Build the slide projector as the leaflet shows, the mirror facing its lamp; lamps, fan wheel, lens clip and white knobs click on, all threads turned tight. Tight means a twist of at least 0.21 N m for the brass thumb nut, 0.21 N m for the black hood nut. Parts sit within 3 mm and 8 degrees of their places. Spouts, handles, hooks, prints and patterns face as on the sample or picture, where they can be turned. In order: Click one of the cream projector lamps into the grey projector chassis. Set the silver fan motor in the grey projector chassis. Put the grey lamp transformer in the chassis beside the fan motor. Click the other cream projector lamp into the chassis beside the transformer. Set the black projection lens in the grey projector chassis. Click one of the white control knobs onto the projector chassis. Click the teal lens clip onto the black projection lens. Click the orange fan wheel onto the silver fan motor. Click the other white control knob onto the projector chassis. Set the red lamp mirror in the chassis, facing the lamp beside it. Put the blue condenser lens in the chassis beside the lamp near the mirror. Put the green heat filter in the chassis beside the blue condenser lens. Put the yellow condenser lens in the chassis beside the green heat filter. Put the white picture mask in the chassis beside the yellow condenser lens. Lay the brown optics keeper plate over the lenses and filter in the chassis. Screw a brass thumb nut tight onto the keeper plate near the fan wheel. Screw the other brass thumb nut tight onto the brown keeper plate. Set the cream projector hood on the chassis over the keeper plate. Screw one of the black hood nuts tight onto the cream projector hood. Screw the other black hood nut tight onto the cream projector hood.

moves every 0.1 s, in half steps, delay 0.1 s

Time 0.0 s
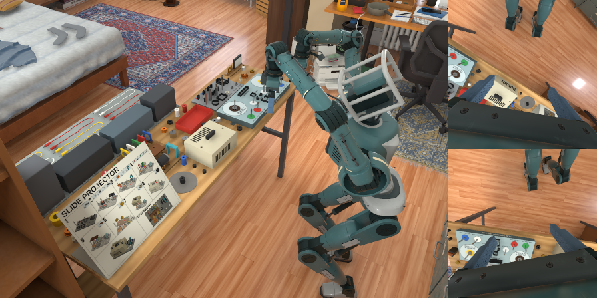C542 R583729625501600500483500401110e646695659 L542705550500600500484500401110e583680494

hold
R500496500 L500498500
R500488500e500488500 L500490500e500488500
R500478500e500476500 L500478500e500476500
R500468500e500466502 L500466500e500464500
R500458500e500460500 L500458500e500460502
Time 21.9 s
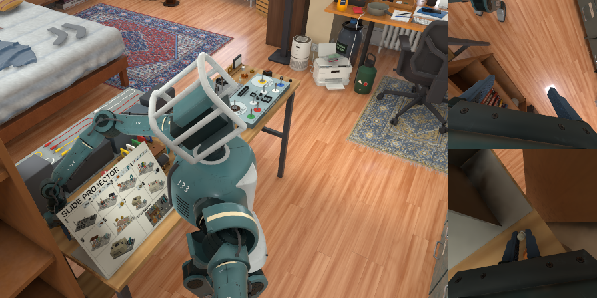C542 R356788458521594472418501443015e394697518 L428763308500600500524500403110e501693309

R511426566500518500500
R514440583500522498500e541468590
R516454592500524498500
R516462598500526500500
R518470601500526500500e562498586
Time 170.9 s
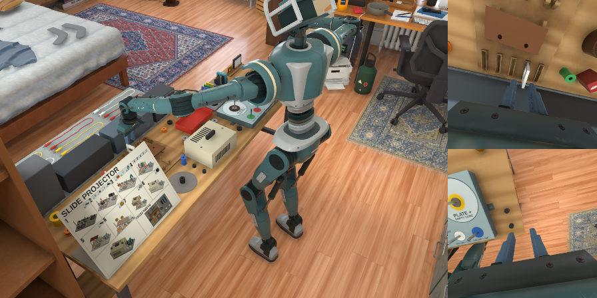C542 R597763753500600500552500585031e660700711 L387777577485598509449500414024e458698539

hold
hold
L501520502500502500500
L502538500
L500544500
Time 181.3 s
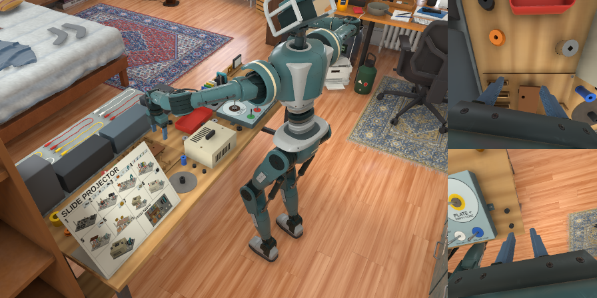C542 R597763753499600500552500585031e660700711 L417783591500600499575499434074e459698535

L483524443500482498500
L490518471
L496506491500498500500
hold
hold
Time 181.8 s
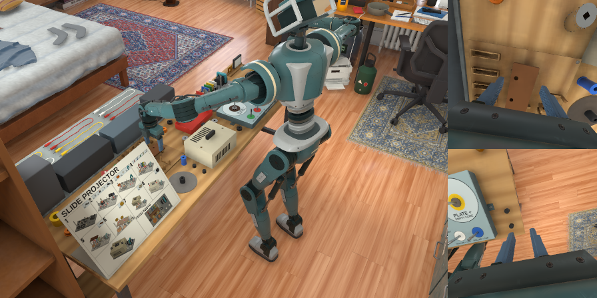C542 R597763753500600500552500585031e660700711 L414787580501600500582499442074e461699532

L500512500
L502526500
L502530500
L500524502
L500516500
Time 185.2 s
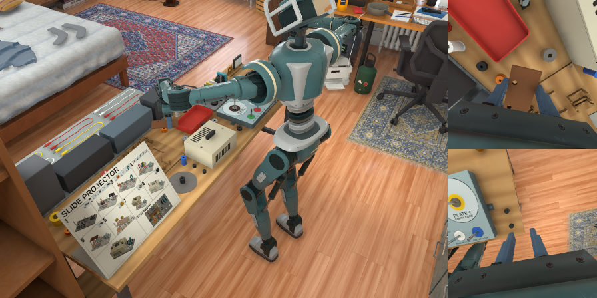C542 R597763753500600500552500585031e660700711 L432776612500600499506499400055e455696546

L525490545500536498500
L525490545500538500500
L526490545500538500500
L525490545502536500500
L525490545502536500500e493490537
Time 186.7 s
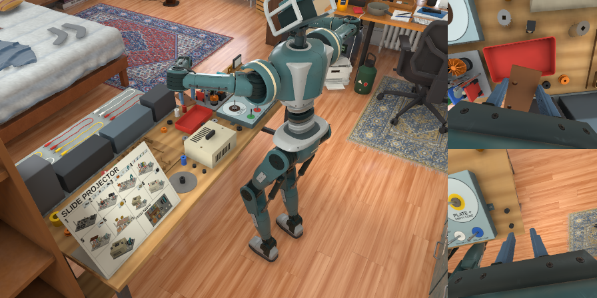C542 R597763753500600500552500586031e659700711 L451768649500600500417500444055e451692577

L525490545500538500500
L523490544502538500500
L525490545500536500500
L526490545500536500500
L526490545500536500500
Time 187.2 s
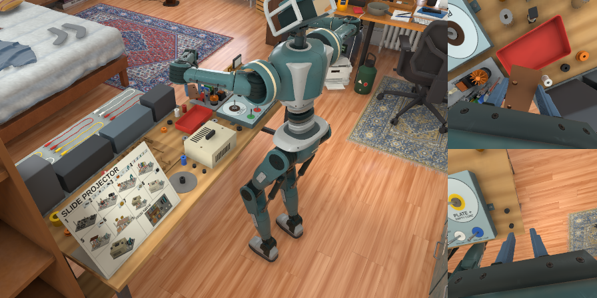C542 R597763753500600500552500585031e660700711 L458765661500600499403500475055e453692589

L526490545502536500500
L525492545502538500500
L525494545500538500500e516498545
L525494545500536500500e518496545
L525494545500536500500e520496546
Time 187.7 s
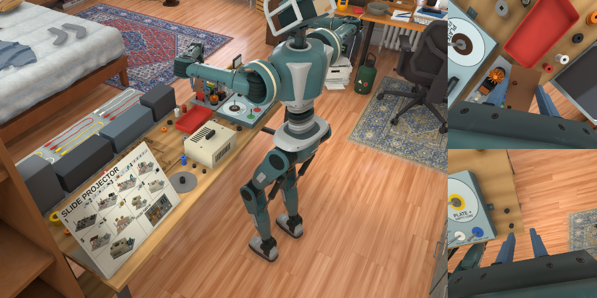C542 R597763753500600500552500585031e660700711 L464764672500600500400500507055e456692598

L526496545500536500500e521500542
L526498545502536500500e522506546
L525502545502536500500
L523514544502536500500
L522526540500534500500
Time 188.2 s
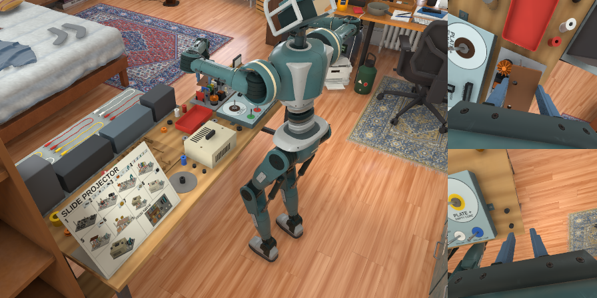C542 R597763753500600500552500585031e660700711 L471764686500600500410500543055e463694613

L514542526500520500500
L506546510
L500532500
hold
L500500500
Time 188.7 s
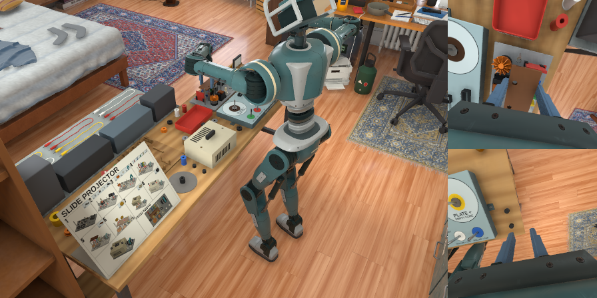C542 R597763753500600500552500586031e660700711 L473772689500600500414500550055e465699616

L500500498500502500500
hold
L500500500
hold
L500504500
L500508500500498500500
L500512500
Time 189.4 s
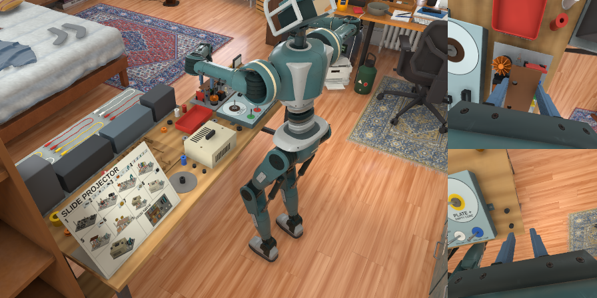C542 R597763753500600500552500585031e660700711 L473773689500600500414500551055e465699616

L500512500
L500512500
L500510500
L500512500
L500512502
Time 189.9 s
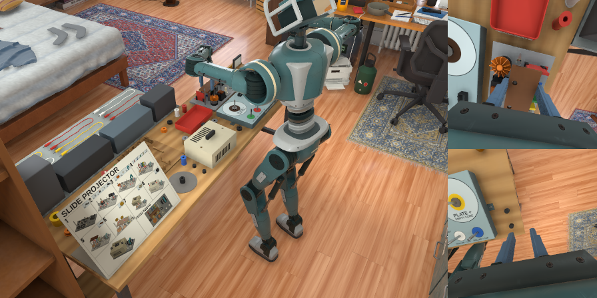C542 R597763753500600500552500585031e660700711 L473776689500600500414500550055e466702617

L500512500
L498510500
L498510500
L500508500
hold
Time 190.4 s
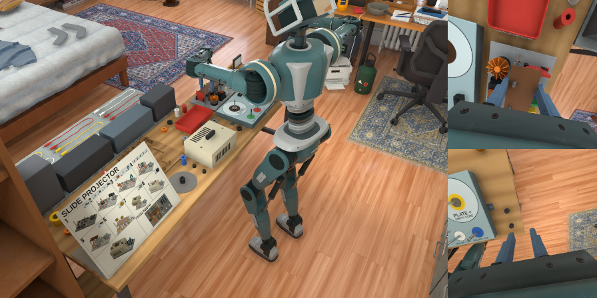C542 R597763753500600500552500585031e660700711 L472779689500600500414500550055e466703617

hold
L500502500500500500510
hold
hold
hold
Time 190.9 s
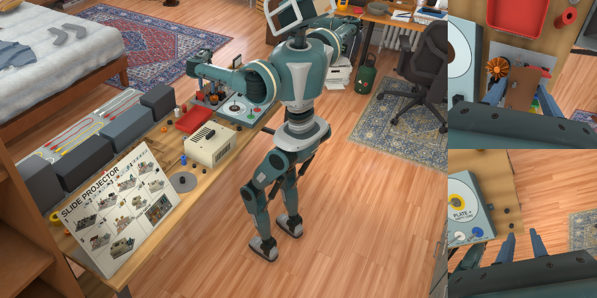C542 R597763753500600500552500585031e660700711 L472780689500600500414500550065e466703617

L500496498
L505478495e495478495
L511460486500498500500
L532458460500494500500
L550468434500490500481
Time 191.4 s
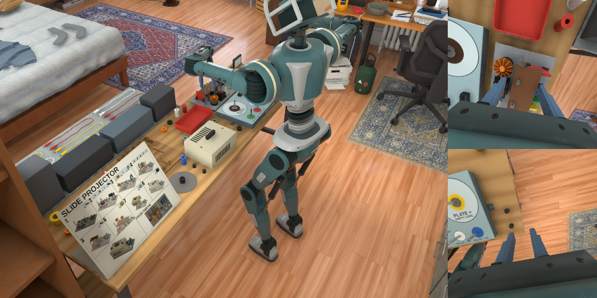C542 R597763753500600500552500585031e660700711 L476773685499600500413499549065e463698614

L554480418500488500500
L553488412499488498500e470476444
L546496406499488498500e474480445
L541498403498488500500e476484443
L533502403498488500500
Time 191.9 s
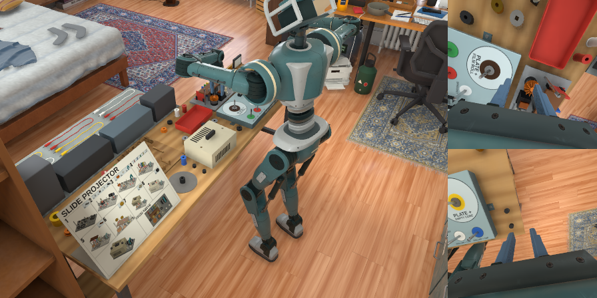C542 R597763753500600500552501586031e660700711 L489770662499600500408499539046e456692599

L526506399499488498500
L517514401500488498500
L512522406500488500500
L506530430498492500500
L501532459498496500500
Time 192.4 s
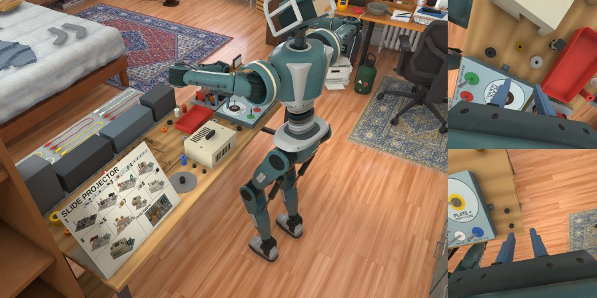C542 R597763753499600500552500586031e660700711 L494775638500600501404500529046e451695581

L500522482
hold
hold
L500500500
B500500501
B500497510
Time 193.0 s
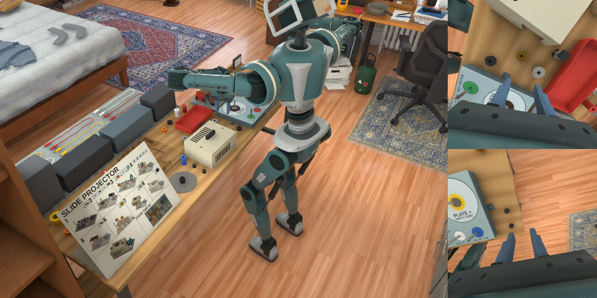C542 R597763753500600500552500586031e659700711 L494777635500600500404500529046e451696580

B501491527
B503485545
B504482557
B504481562
B503482559
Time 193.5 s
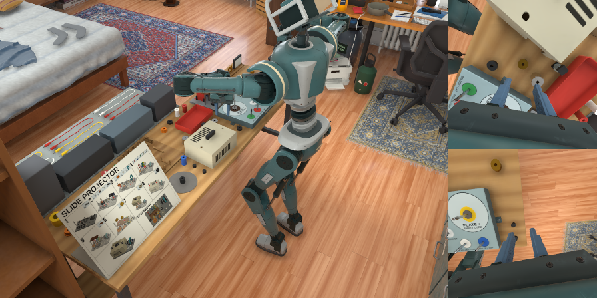C542 R576763760500600500537501593031e645700729 L494777627500600500401500513046e461696565

B503485548
B502490531
B501496513
hold
hold
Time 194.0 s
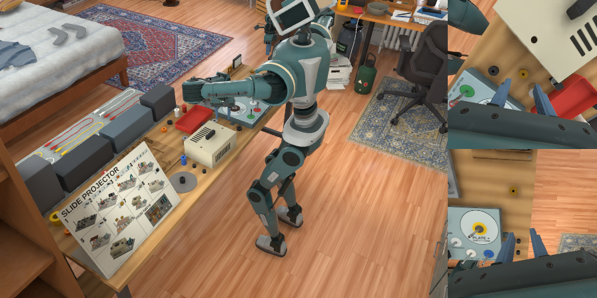C542 R563763763500600500527500596031e634700739 L494777622500600500400500503046e468696557

hold
hold
L498524501
L497550503500498502500
L498560501
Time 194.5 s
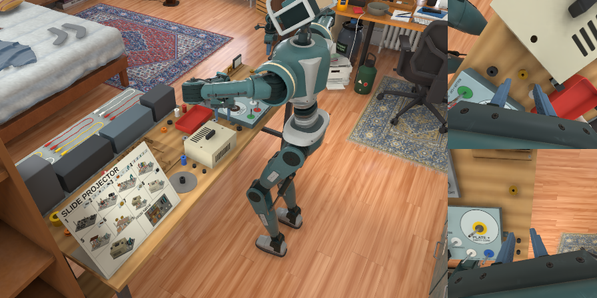C542 R563763763500600500528500596031e634700738 L494783623499600500400499502046e467699559

L500552500
L500534498
L500512500
hold
hold
L500502500
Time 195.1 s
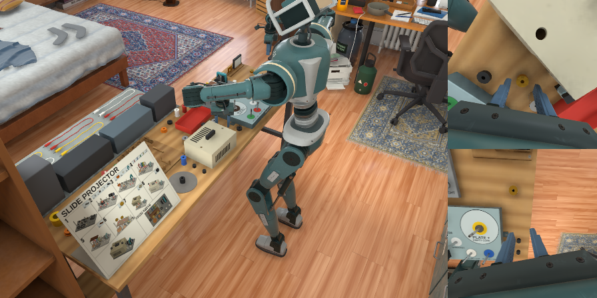C542 R563763763500600500528500596031e634700738 L494790623499600500400499502046e467703561

L500506500
L500510500
L500512500
L500512500
L500512500
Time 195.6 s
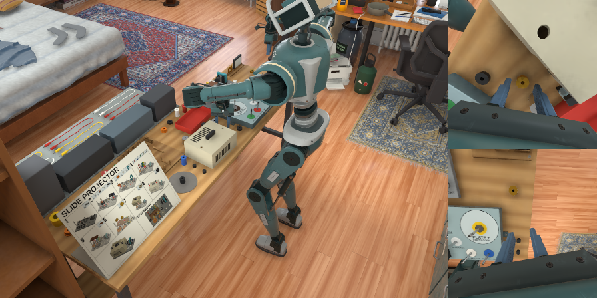C542 R563763763500600500528500596031e634700738 L494793623499600500400499502046e467705561

L498512500
L498512500
L500512500
L502510500
L500510500
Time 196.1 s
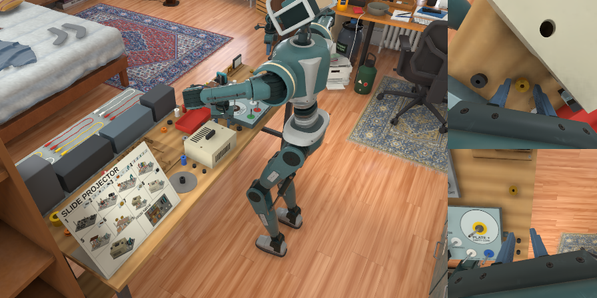C542 R563763763500600500528500596031e634700738 L494796623499600499400499502046e467707562

L500510502
L500508502
hold
hold
L500500500500502500460
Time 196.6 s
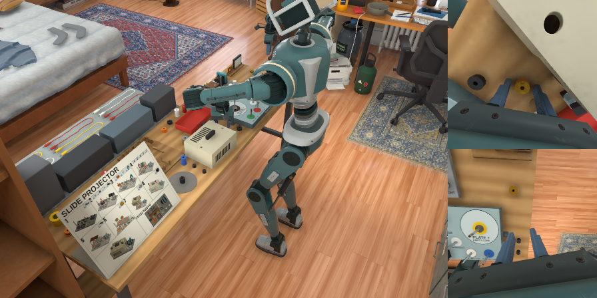C542 R563763763500600500528500596031e634700738 L493797623499600500400499502046e467708562

L500500500500500500460
L500500500500500500460
L500500500500500500466
hold
hold
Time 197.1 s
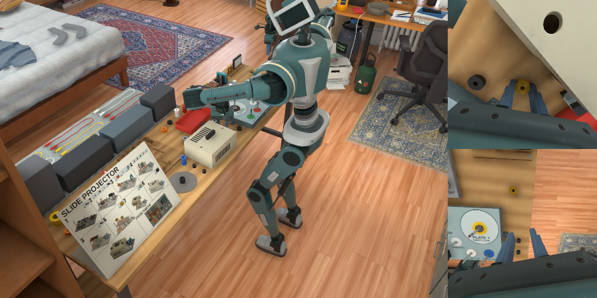C542 R563763763500600500528500596031e634700738 L493797623499600500400499502027e467708562

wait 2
L500472500e499480498
L500444502500498500500e497464493
L494430517500486500500e497460497
L491432531500472500500e498470510
L488446542500466500500e498476526
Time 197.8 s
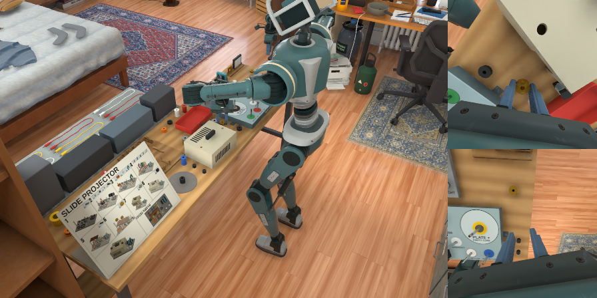C542 R563763763500600500528500596031e634700738 L492784626499600500400499492027e467700562

L488464544500464500500
L488474544500464500500
L488480544500464500500
L486482544500464500500
L488486544500462500500
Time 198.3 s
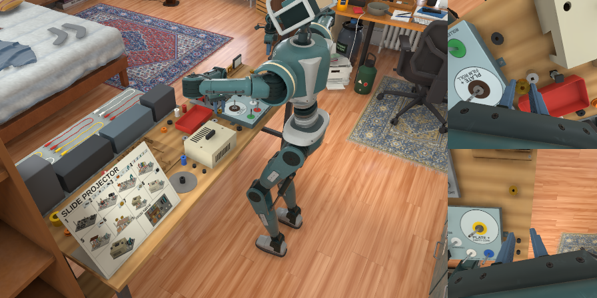C542 R563763763500600500528500596031e634700738 L489777638499600499409499459027e466698571

L488488544500462500500
L488490544500464500500
L488492544500464500500e502498535
L488494544502464500500e505498538
L488494544502464500500e506498536
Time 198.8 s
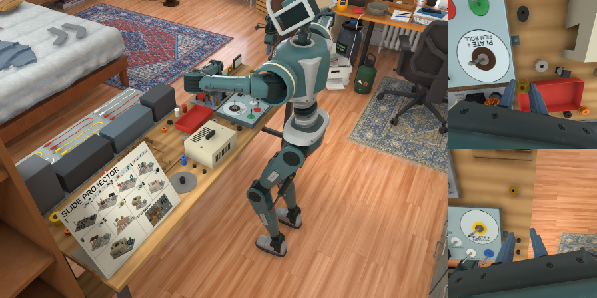C542 R563763763500600500528500596031e634700738 L485774650500600499428499431027e467698581

L488494542500464500500
L488494542500464500500
L488494544500464500500
L488494544500464500500
L488496544500462500500
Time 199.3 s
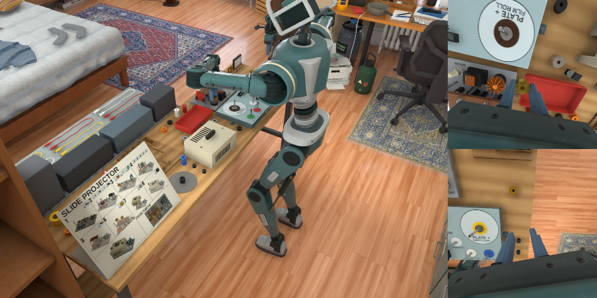C542 R563763763500600500528500596031e634700738 L482772661500600499455499411027e469699590

L488496544501462502500
L488496544501464502500
L488496544500464500500
L488496544500464500500e517500541
L486496544502464500500e518494539
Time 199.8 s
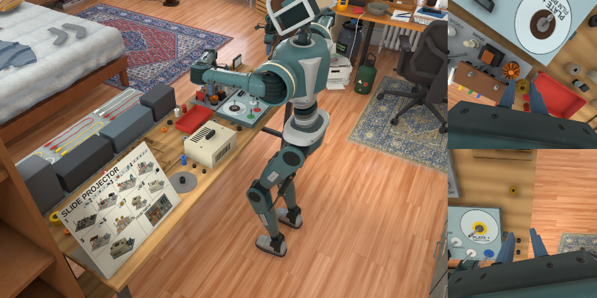C542 R563763763500600500528500596031e634701738 L479772673500600499488499401027e473700601

L486496544502464500500e519500535
L488496542500464500500
L490500541500464500500
L492502535500472500500
L493506523500480500500
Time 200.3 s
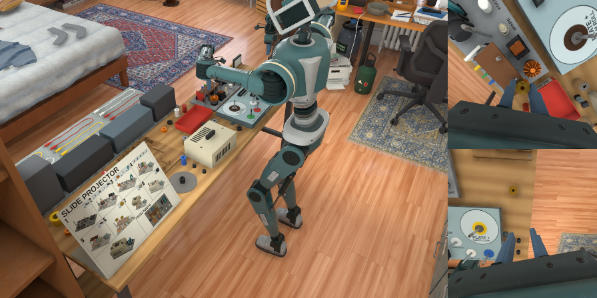C542 R563764763500600500528500596031e634700738 L475771684501600499520499402027e479701611

L495504511
hold
hold
hold
L500508500
L502514500
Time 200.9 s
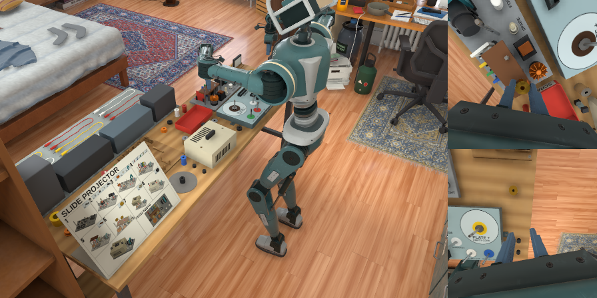C542 R563763763500600500528500596031e634700738 L475772685501600500524499403027e480702612

L502518500
L500516500
L500510500
L500504500
hold
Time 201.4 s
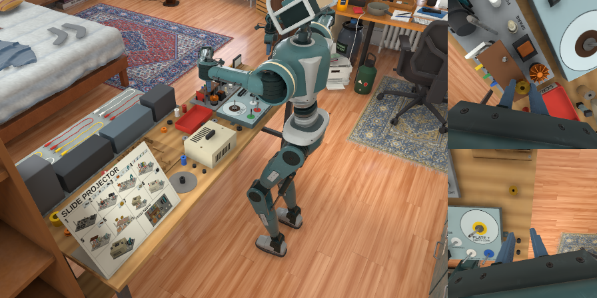C542 R563763763500600500528500596031e634700738 L475776685501600499524499403027e480704613

hold
L500500502502544500508
L500500502502588500500e499498498
L500500502502608500500
L500500502500610500500
L500500502500610500500e502498500
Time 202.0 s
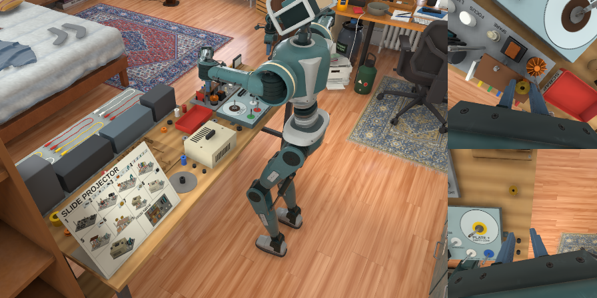C542 R563763763500600500528500596031e634700738 L475776686501600500464500407028e480705613

L500500500502610500500
L500500500502608500500
L500502500500608500500
L500502500500608500500e501500502
L500502500500610500500
